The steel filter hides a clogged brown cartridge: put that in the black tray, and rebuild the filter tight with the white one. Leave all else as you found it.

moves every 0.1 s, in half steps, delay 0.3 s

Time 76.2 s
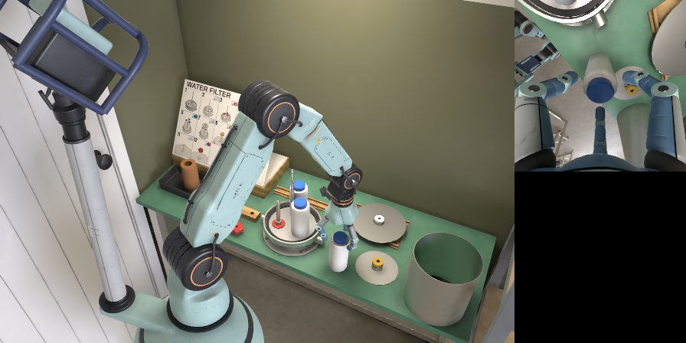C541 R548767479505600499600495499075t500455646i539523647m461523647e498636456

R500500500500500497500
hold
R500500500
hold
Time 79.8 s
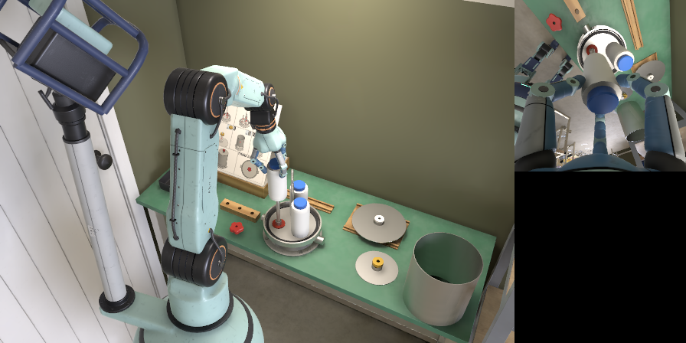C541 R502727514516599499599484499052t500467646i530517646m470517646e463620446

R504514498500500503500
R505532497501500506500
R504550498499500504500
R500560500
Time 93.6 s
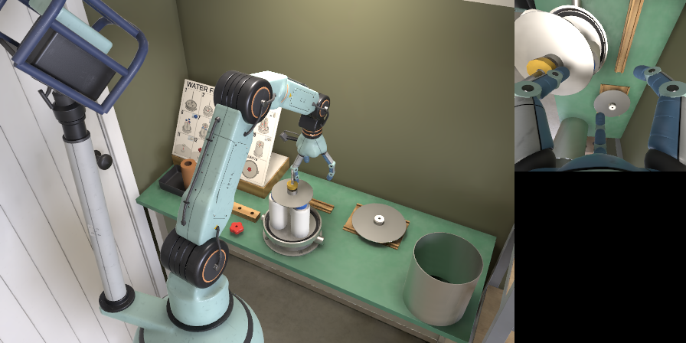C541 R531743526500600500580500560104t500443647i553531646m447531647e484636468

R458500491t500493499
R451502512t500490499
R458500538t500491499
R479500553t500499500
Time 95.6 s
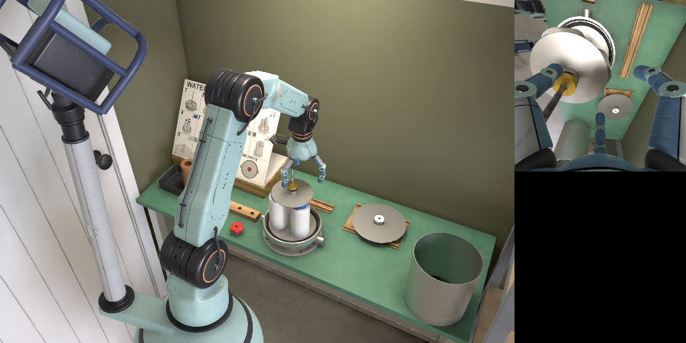C541 R522743524500600500579500562111t500433646i553531646m447531647e480633465

R538500461t500506501
R518500447
R490500453
R466502466t500495500
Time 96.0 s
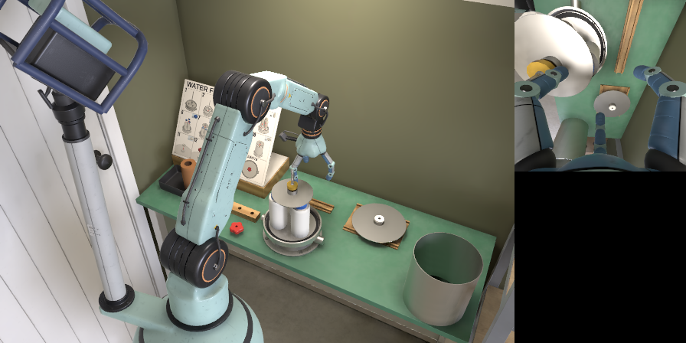C541 R530744527500600500580500560105t500442647i553531646m447531647e484636468

R449502484t500493500
R439500499t500491500
R454500509t500493499
Rt500498499
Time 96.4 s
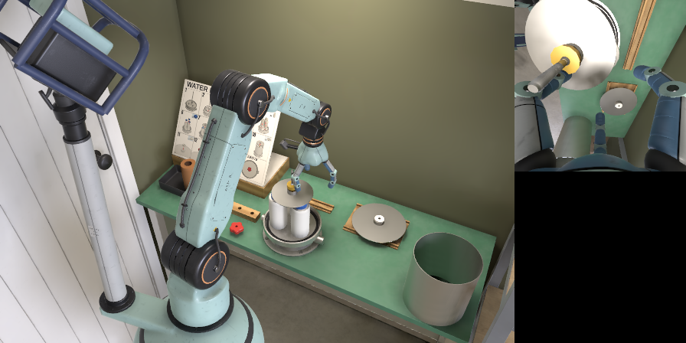C541 R528744517500600500579500561103t500445647i553531646m447531647e483633463

Rt500501500
hold
R500500503
R504498527t500501500
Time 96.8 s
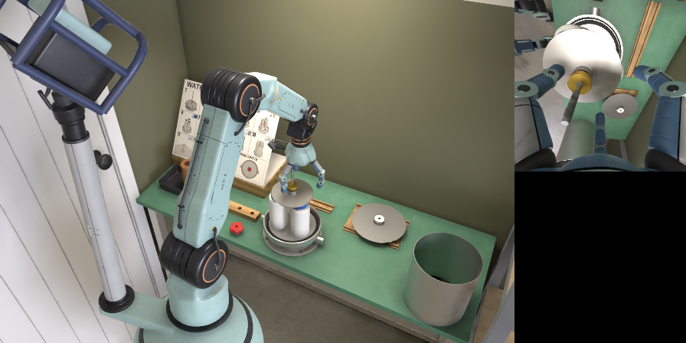C541 R521744518500600500579500561109t500436646i553531646m447531647e479631462

R509498549
R520500548
R534502534t500503500
R545502509t500506501
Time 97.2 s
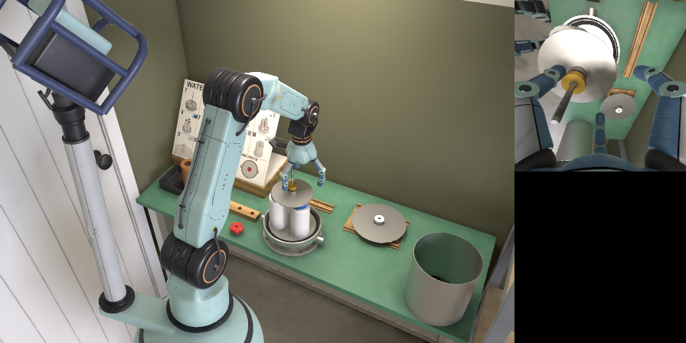C541 R522743522500600500579500561108t500436647i553531646m447531647e480632463

R547500484t500507501
R540500458t500508501
R523502444
R491500454t500498500
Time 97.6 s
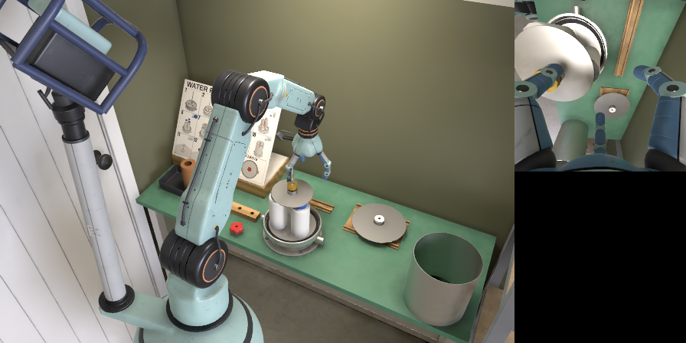C541 R526744529500600500580500560110t500433646i553531646m447531647e483636468

R467500470t500496500
R457500493
R453500513t500492499
R461500538t500494499
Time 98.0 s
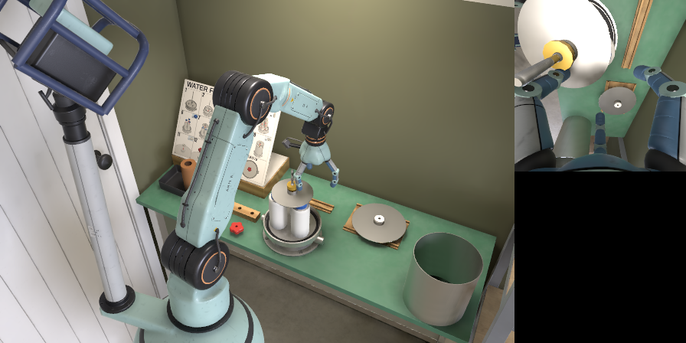C541 R530744519500600500579500561103t500445647i553531646m447531647e484634464

R481502552
R511502546
R533500532t500505500
R543500507t500506501
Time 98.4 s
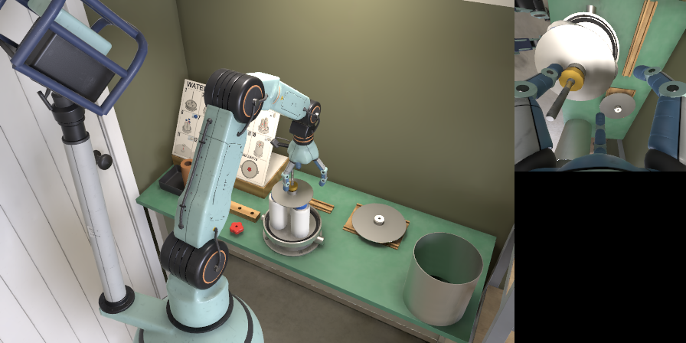C541 R522744522500600500579500562111t500433646i553531646m447531647e480632464

R547500484t500509501
R542502459t500509501
R526504441t500504500
R492500450t500497500
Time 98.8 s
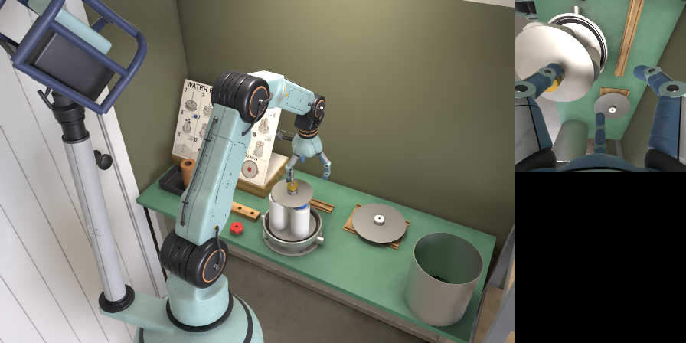C541 R527744529500600500581500559110t500433646i553531646m447531647e483636468

R467498470t500497500
R458500494t500496500
R456502516t500493500
R463500539t500495500
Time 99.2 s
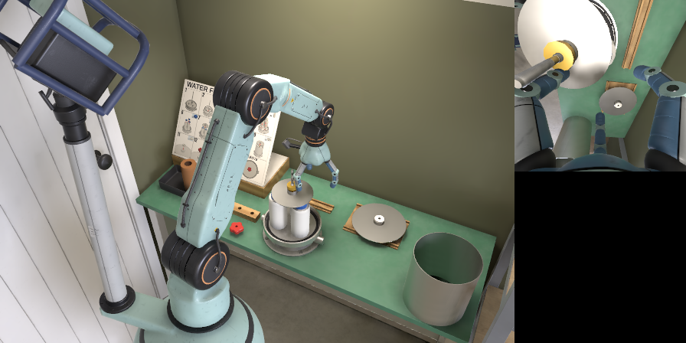C541 R530744518500600500580500561104t500443647i553531646m447531647e484634464

R482500550
R511502546t500504501
R528502539500498500500t500506501
R516502540500480500500t500507501
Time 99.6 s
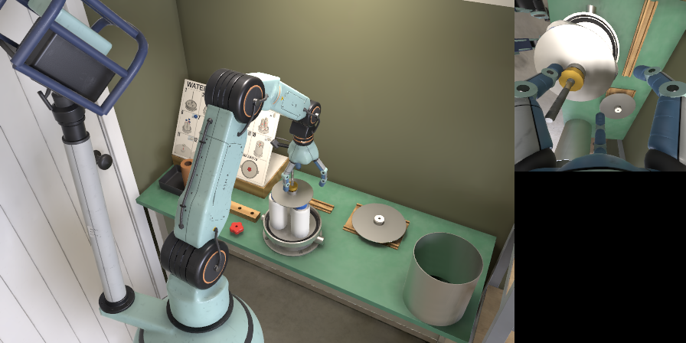C541 R523744521500600500579500562110t500433646i553531646m447531647e480632464

R491500536500456500500t500509501
R437500497500426500500
R402498450502404501500t500500499
R443496419502394501500
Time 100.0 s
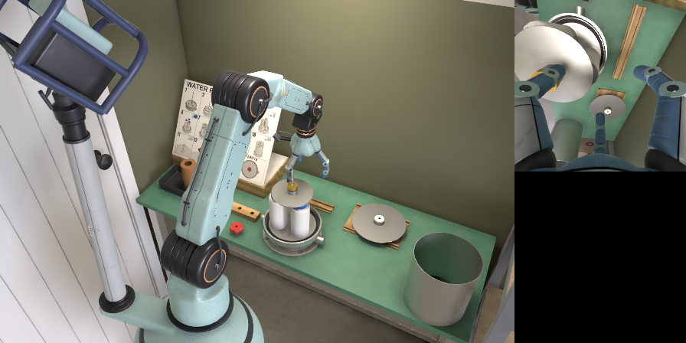C541 R525744531500600499572501569107t500438647i553531646m447531647e483637470

R506498411500396500500t500497499
R525500435500416500500
R514500467499440502500t500499500
R502500488497468500500
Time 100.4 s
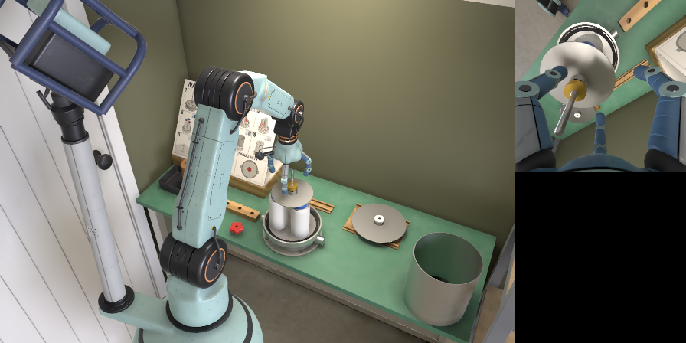C541 R512744520500600500509500600107t500439646i553531646m447531647e476630463

hold
hold
hold
Rt500513500i489494500m510494500
